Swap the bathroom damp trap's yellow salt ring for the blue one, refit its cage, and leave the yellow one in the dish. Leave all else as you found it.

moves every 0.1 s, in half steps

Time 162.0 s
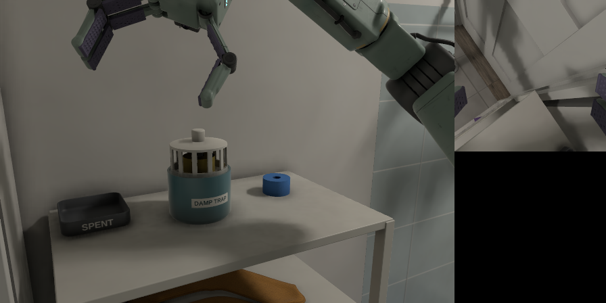C514 R480506349462579451407466517120e576511392

R500500500500500500460
R501500504498506500460
R504502513498514502460
R505504521496524501460
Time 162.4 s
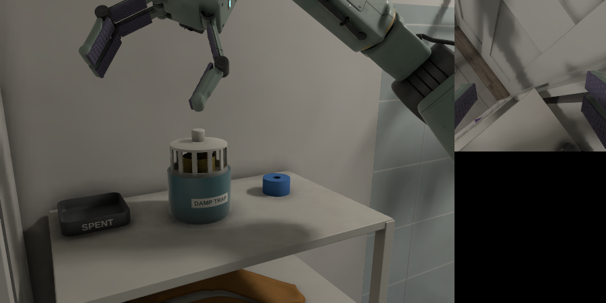C514 R481506351459578453409466524101e578511391

R506504527493532503460
R507506530491536503460
R509506532491538503460
R509506532493536503468
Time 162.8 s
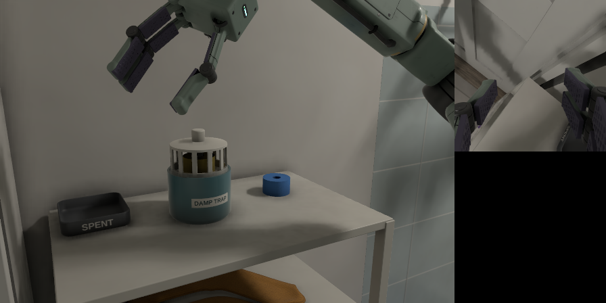C514 R482507357446575461419467549064e588513389

R509504530493536503500
R509504530491536503500
R509504530492536501500
R509506532492538501500
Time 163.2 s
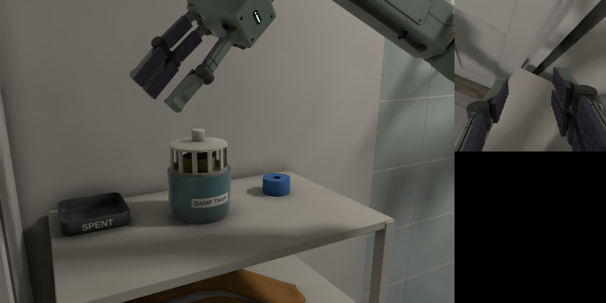C514 R484508364436572473435469570046e599513385

R507506532493538503500
R509506532493538503500
R509504532493536503500
R509504532493536503500
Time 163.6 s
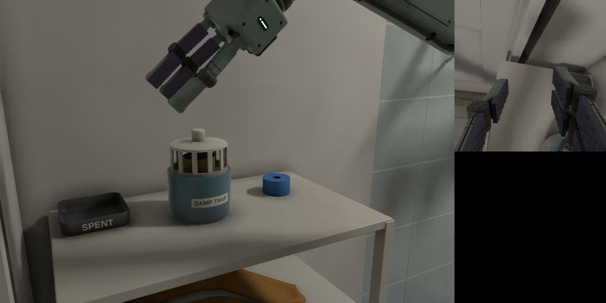C514 R486509370429569488457472586046e608511379

R509506532491538503500
R509506532491538503500
R509506532493536503500
R509506530493536503500e529466462
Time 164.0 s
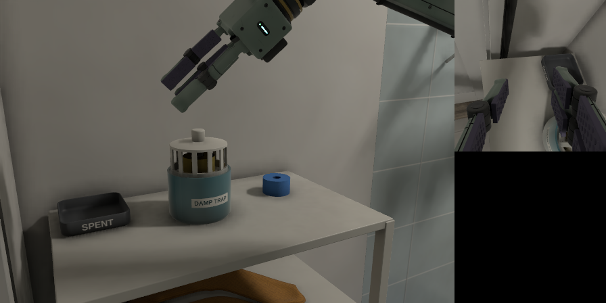C514 R488510377426568504483476596046e615506373

R509506532491538503500
R511504532492538501500
R511504532494536501500e513472472
R511506532493536503500e507484483
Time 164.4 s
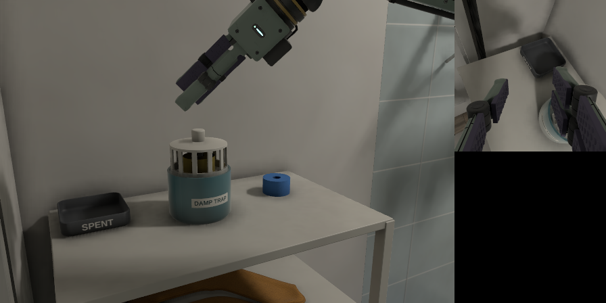C514 R490511384429567519509481598046e619499365

R509506530493536503500e503494494
R511506532491538503500e498494500
R509506530491538503500e493496503
R509506532493538503500e491496507
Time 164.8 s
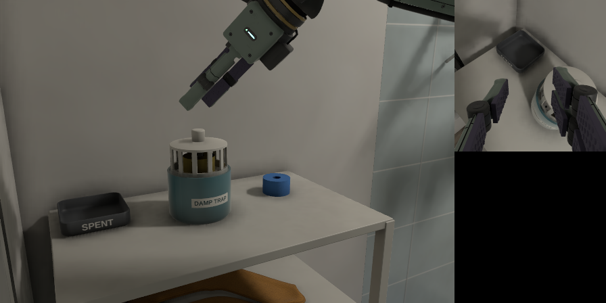C514 R492513390434567534536488592046e619498365

R511506530494536501500e486496510
R511506530494536501500e484496511
R511506532491538503500e481498515
R511506532491538503500e477498516
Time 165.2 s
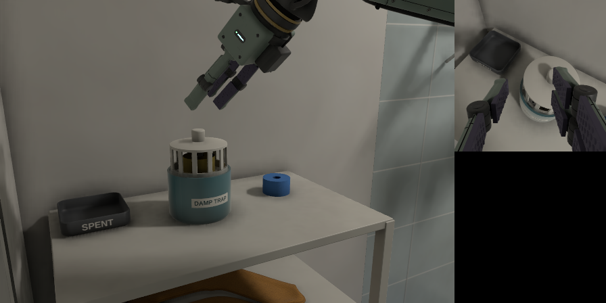C514 R495514397444568547559494580046e616498367

R511504532491538503500e474498520
R511506530494536501500e472500522
R509506530494538501500e469500525
R508506526494534501500e469506525
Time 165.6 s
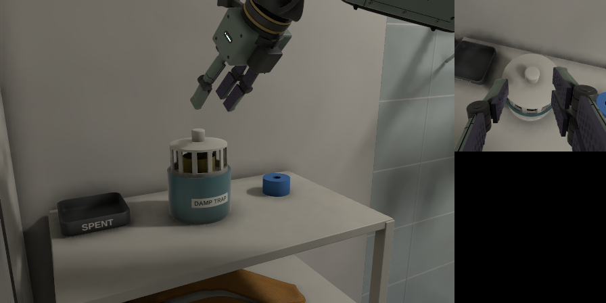C514 R497515403457570556579499562046e611498372

R507504521496526501500e475504518
R506502513498516502500e487500508
hold
hold
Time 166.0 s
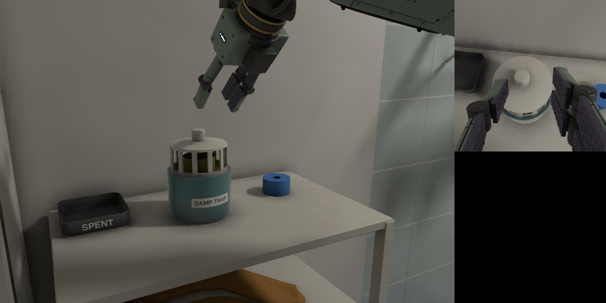C514 R498515405462571559584500554046e607498375

hold
R497500504
R481500517498498498500e477506516
R462504532e455524539
R458518534498496498500e455530539
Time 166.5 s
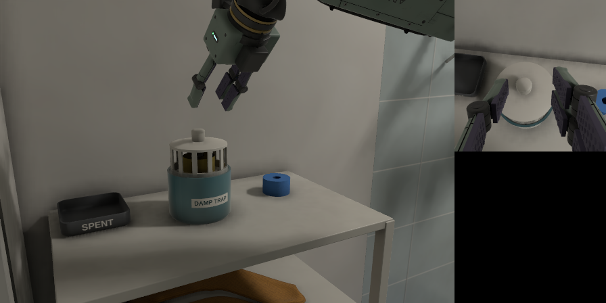C514 R494515409462572558584500555046e603500378

R469530527
R483538515498498500500
R493542505
R498542500
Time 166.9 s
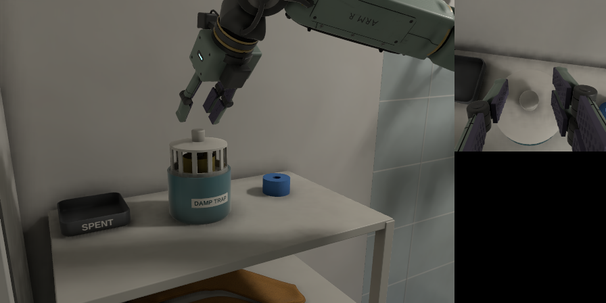C514 R489523413462573557583500556046e599505382

R500532500
R500518500
hold
hold
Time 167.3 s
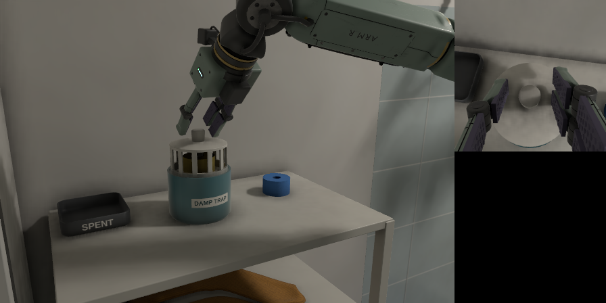C514 R489527413462573557583500556046e600507382

R502500500500500500472
hold
R500500500
hold
